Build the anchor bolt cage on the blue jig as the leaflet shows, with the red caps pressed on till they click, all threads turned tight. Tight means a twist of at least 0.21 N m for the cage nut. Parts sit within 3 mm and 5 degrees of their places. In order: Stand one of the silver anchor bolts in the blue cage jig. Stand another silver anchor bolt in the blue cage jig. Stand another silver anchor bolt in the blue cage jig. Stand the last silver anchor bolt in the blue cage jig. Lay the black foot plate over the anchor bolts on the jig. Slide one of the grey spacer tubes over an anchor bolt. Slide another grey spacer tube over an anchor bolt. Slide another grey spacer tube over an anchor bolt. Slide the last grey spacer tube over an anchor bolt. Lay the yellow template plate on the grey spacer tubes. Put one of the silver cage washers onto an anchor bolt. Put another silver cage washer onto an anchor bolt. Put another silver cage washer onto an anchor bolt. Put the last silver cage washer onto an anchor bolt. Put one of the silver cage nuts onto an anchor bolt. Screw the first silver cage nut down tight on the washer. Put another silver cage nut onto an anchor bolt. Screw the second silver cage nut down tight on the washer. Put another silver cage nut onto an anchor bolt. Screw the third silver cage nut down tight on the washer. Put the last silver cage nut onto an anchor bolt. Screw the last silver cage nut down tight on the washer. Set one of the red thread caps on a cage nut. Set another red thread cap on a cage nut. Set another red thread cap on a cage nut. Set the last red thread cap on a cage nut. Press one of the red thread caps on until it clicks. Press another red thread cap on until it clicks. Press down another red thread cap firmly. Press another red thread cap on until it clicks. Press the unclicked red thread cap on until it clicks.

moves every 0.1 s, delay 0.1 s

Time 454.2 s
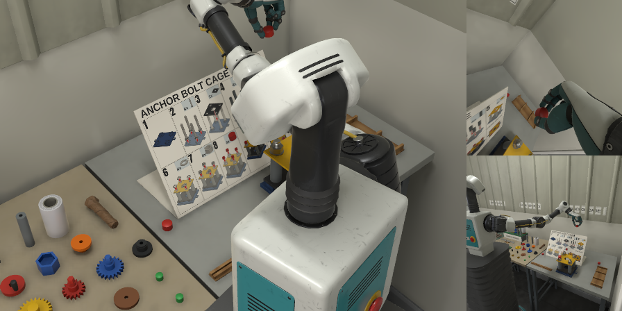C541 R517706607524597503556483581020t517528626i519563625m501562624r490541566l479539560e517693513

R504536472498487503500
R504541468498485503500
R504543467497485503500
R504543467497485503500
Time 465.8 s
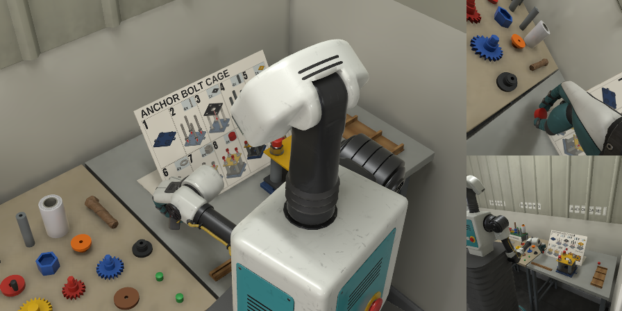C541 R458790537505597526414491550021t517525626i518561626m505562625r490541566l479539560e527748454

R540460492498507500500t501511499i504507500m496502498
R541459492498507500500
R540460492498507499500i503493498m503495501
R540460492498507499500i501490498m504492501
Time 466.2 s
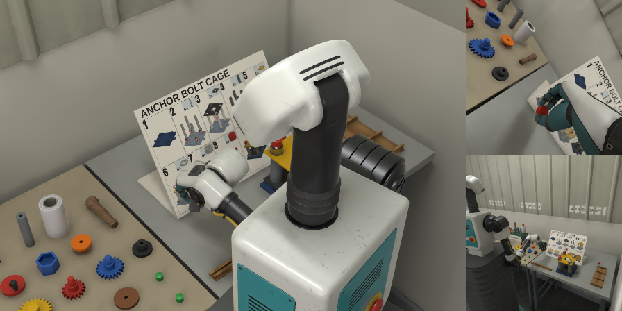C541 R474775534507597523418492557020t518533625i521568626m501567624r490541566l479539560e539751452

R540460492498507500500i499489498m504491501
R537462493498506500500i498489498m503490500
R533467493498505500500i498489498m502489498
R526473494498505500500i498490498m501489495
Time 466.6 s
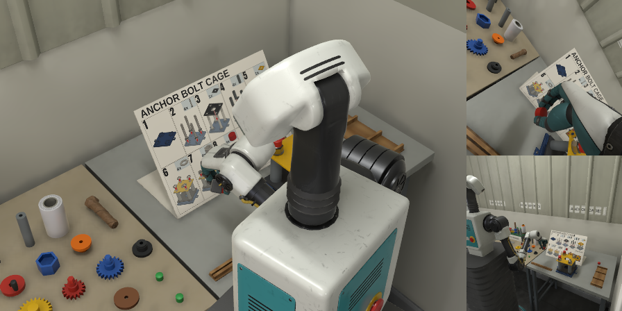C541 R490759531508598519424494565019t518527627i521560626m506562628r490541566l479539560e557749459

R519480496
R511486497499502500500
R505493498500501499500
hold
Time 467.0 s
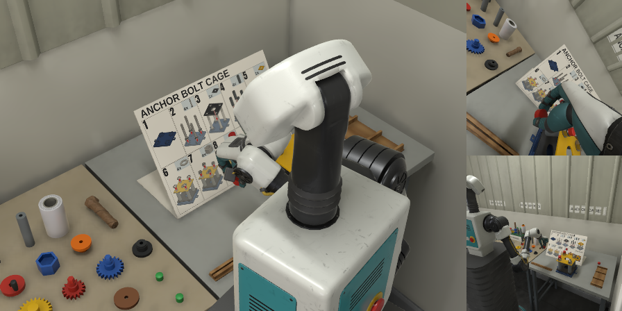C541 R496754530509598518427494568019t518524627i520557625m507559626r490541566l479539560e565746463

hold
hold
hold
hold
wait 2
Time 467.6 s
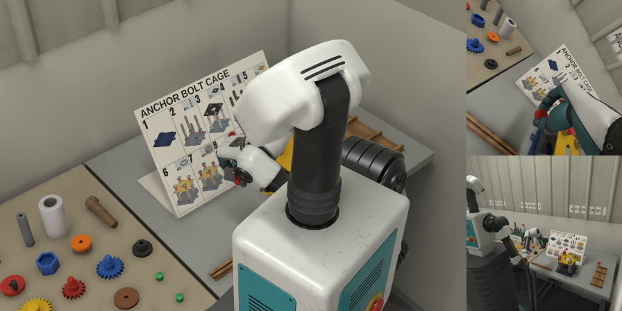C541 R496754530510598518427495568019t518524627i520557625m507559626r490541566l479539560e565746463

hold
B500499500
R499499500 B499496501
R499499500 B498491503
B498486505
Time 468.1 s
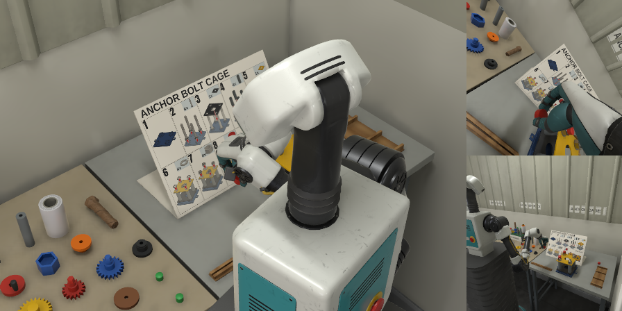C541 R496754531510598518427495568019t518524627i520557625m507559626r490541566l479539560e565746464

B497481507
B496476508
B495471510
B494467511
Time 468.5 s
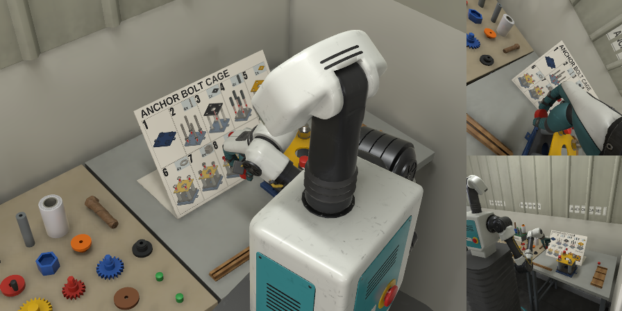C541 R501754536509598518425495566019t518524627i520557625m507559626r490541566l479539560e571746470

B494463512
B493461513
B493458515
B493456516
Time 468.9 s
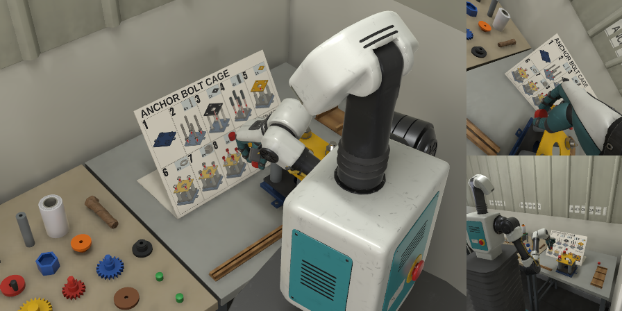C541 R508754546508598519423495563019t518524627i520557625m507559626r490541566l479539560e580746482

B492453516
B492452516
B492451516
B492451517
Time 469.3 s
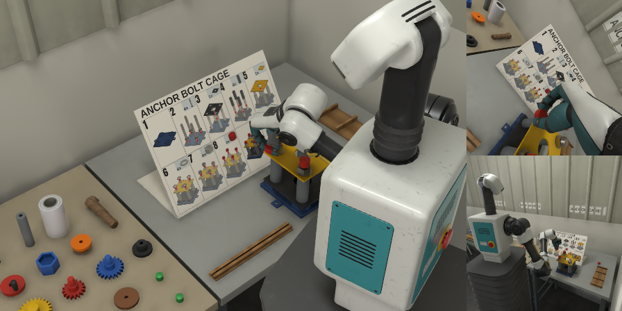C541 R516754558508598519420495559019t518524627i520557625m507559626r490541566l479539560e591746497

B492451517
B492452516
B492453515
B492456515
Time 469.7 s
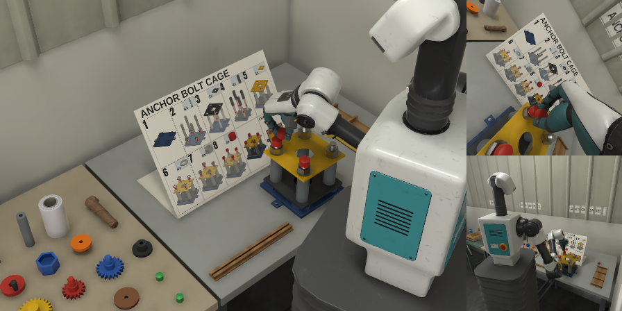C541 R526754573506598519417495555019t518524627i520557625m507559626r490541566l479539560e604746518

B493459515
B494461514
B494464512
B495468510
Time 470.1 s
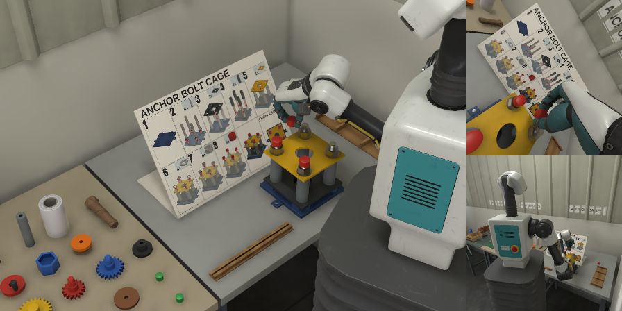C541 R532754584506598520415495552019t518524627i520557625m507559626r490541566l479539560e612746532

B495473509
B496477508
R498498498500500500500 B497482507
B498486505
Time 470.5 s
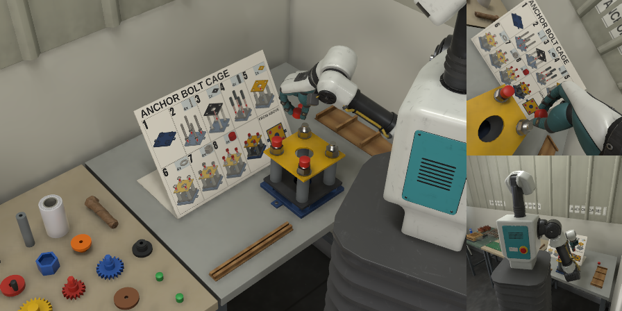C541 R535754591505598520413495550019t518524627i520557625m507559626r490541566l479539560e616746541

B498492503
hold
R499499498
hold
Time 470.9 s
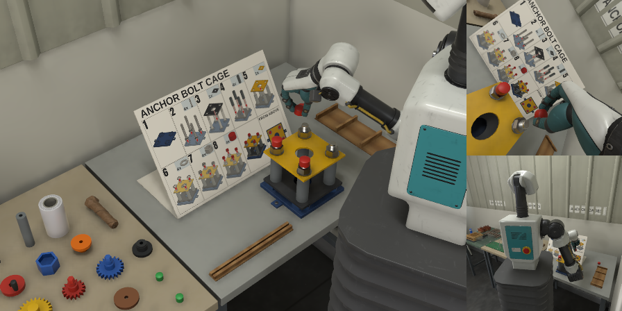C541 R536754593505598520413495549019t518524627i520557625m507559626r490541566l479539560e617746543

hold
hold
hold
hold
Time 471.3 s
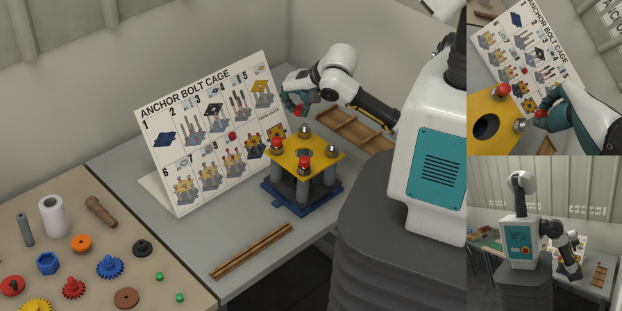C541 R536754592505598520413495549019t518524627i520557625m507559626r490541566l479539560e618746544

hold
hold
hold
hold
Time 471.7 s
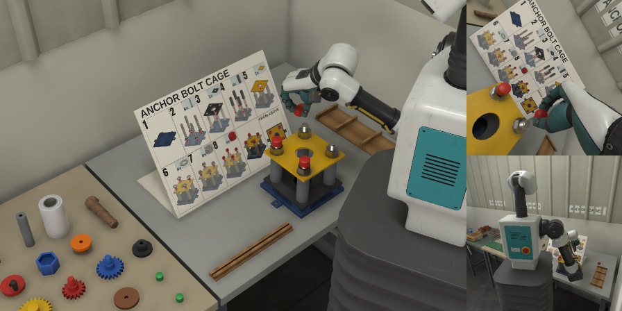C541 R536754593505598520413495549019t518524627i520557625m507559626r490541566l479539560e618746544

hold
R505503495
R510506491
R512508489500501500500
R510508491
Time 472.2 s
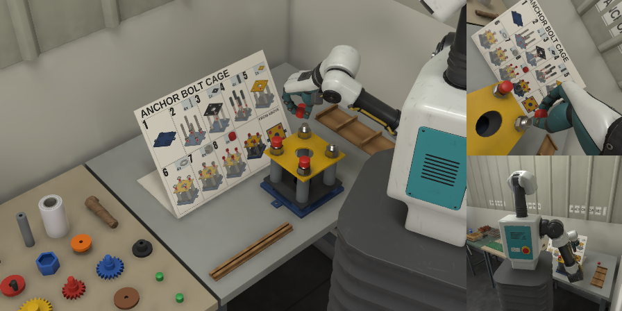C541 R538755591505598520413495549019t518524627i520557625m507559626r490541566l479539560e621746542

R506506494
R502504497
R499502499
R498502499
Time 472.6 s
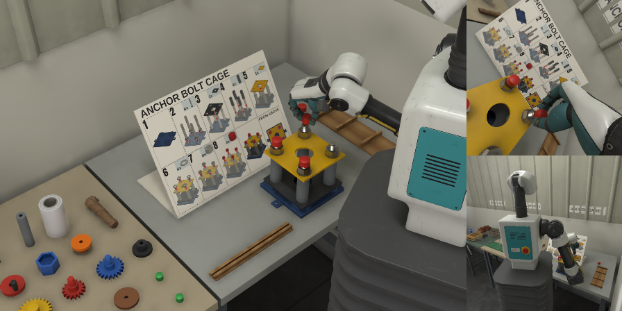C541 R541758589505598520413494550019t518524627i520557625m507559626r490541566l479539560e625746540

hold
hold
R499499499
hold
hold
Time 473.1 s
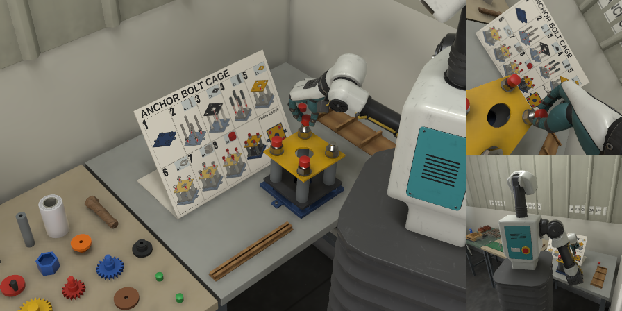C541 R540759589505598519413495550019t518524627i520557625m507559626r490541566l479539560e625746539

R498499499498500498500
R497499500495500495500
R496500500494500494500
R496501500494500494500
R497504499496500496500
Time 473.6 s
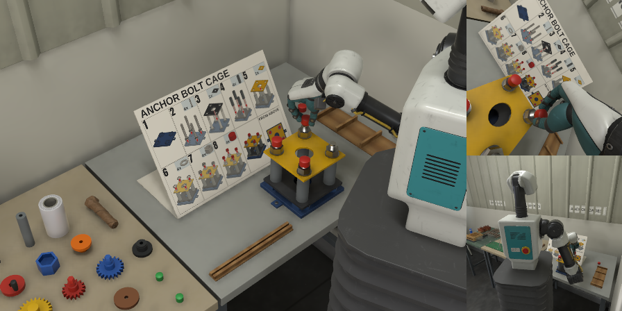C541 R540759589510598515413501550019t518524627i520557625m507559626r490541566l479539560e621746542

R498507499
R499509499500500499500
R500509499
R499506499
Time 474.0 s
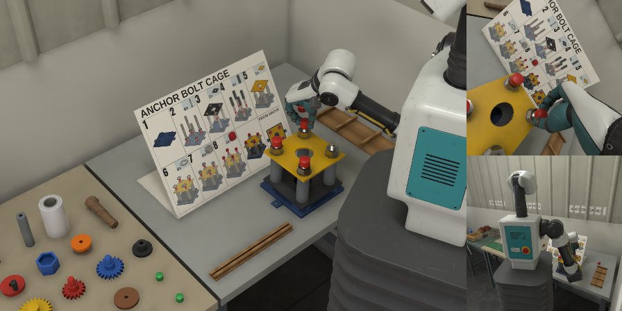C541 R540762589513598511414506550019t518524627i520557625m507559626r490541566l479539560e619747541

hold
hold
hold
Rt500506499i501503500m499502500
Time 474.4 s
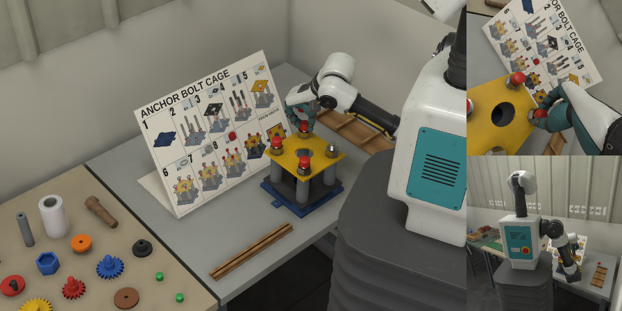C541 R540763589514598511413506550019t518524627i520557625m507559626r490541566l479539560e619747540

Rt500499500i500499500m500499500
R500499499t500497500i499502500m500501500
R500497499t500495500i499503500m501503500
R500489499t499493499i500510500m500510499
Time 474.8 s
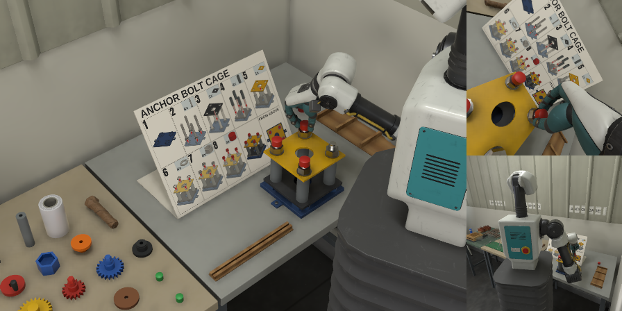C541 R540763589514598511414506550022t518523627i520559626m506560626r490541566l479539560e619747540

R499481501500501500500t498492498i502517500m500516499
R500480512499503501500t498496498i502513500m500511499
R502484526499506501500t498500499i503506500m500505500
R504491542499509502500t499502499
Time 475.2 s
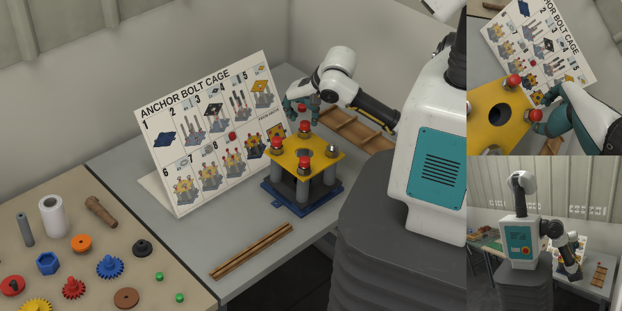C541 R540758590513599511414506551044t517515625i521574626m507575625r490541566l479539560e619745545

R505495553498512503500
R506498558498513503500t499502500i501500500
R506498559499513503500
R505500559499513503500
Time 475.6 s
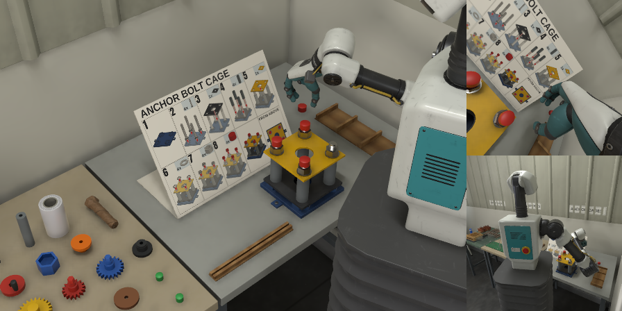C541 R542756609512599506422505563043t515518624i523575626m507576625r490541566l479539560e627731565

R505504558499513503500
R506512557500513504500
R506521553500513504500
R506532547500513503500
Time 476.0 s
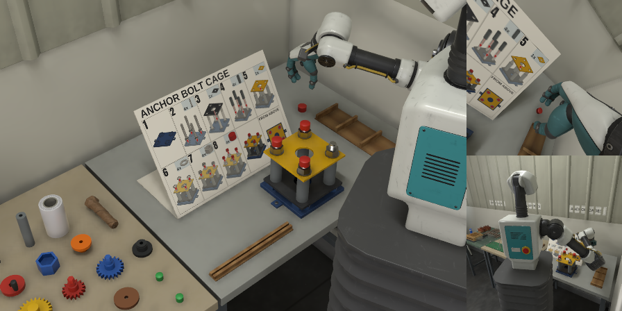C541 R544758632508600502434504575042t515518625i524575626m507575625r490541566l479539560e625724573

R504540540500513503500
R503547533500513503500
R503549528501512503500
R503548523501511503500
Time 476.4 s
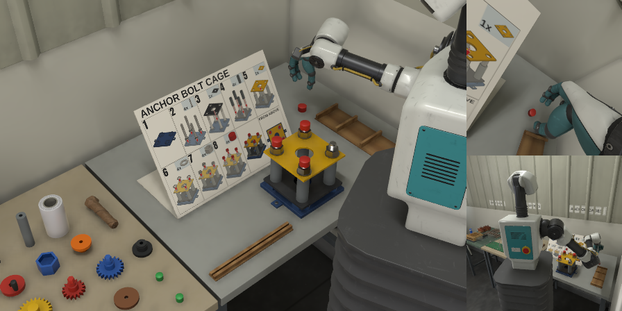C541 R546773649504600500448502585042t515519625i524575626m507575625r490541566l479539560e615729572

R502542518501510502500
R501532512501507502500
R500522507501505501500
R500512503
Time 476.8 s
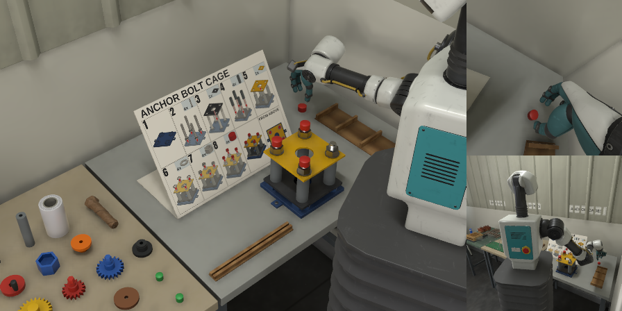C541 R547789658500600499460501592042t515519625i524575626m507575625r490541566l479539560e603731570

hold
R500500499
hold
hold
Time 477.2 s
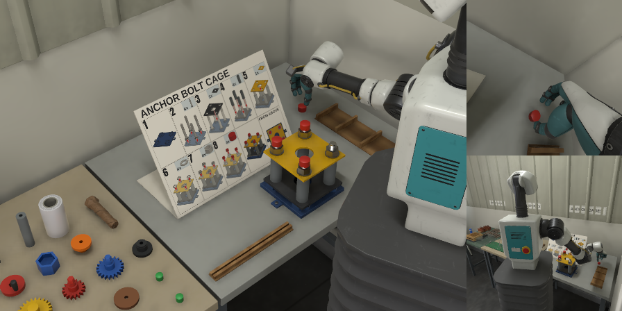C541 R547793659500600500462500593042t515519625i524575626m507575625r490541566l479539560e600731569

R500498498
hold
R501502498500501500500
R501507498
R501513498
R501516498
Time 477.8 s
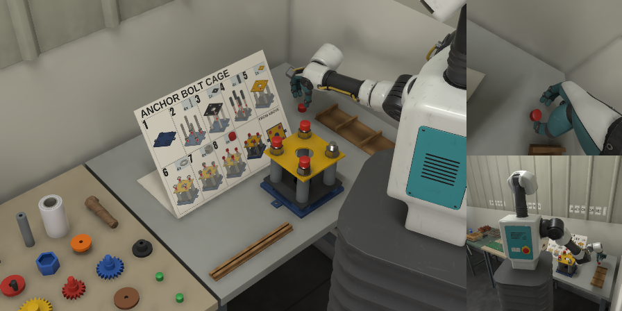C541 R547795659500600500463500593042t515519625i524575626m507575625r490541566l479539560e599731569

R501515499
R500511499
R500506499
hold
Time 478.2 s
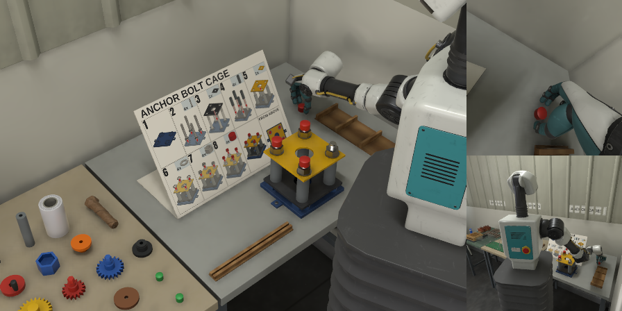C541 R547801659500600500463500593042t515519625i524575626m507575625r490541566l479539560e595731568

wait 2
R500498498
hold
Rt502511500i497490501m497490501
hold
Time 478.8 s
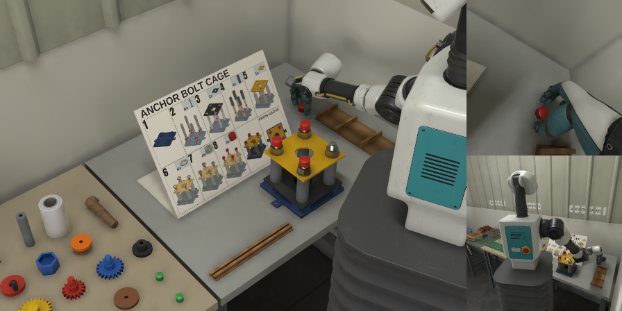C541 R547802659500600500463500593041t515519625i524575626m506575625r490541566l479539560e595732568

Rt501509500i498489500m498489500
Ri499486497m500494499
Rt500502500i499483495
Rt500505499i499485495m501496498
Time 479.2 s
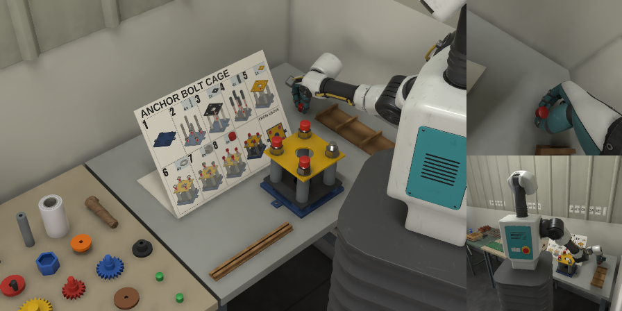C541 R547802659500600500463500593021t516527625i521562626m504563626r490541566l479539560e595732568

Rt500509497i499489495m501496498
Rt501514496i500494497m500499500
Rt502519494i501497497m499501500
Rt503523493i501500499m499501501
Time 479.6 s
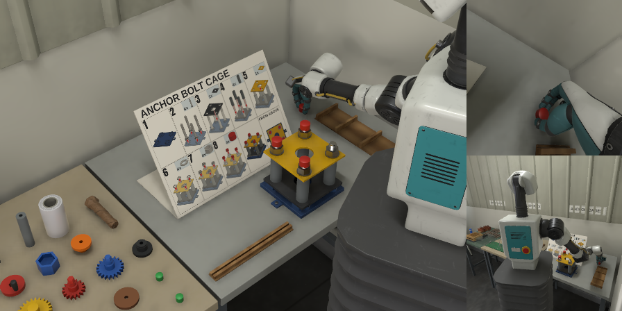C541 R547802659500600500463500593020t516527624i521561625m504563625r490541566l479539560e595732568

Rt503524493i501499500
Rt498500501i499498501m501497499
Rt497496502i498493500m501493498
R500497499t495494502i498490499m502489496
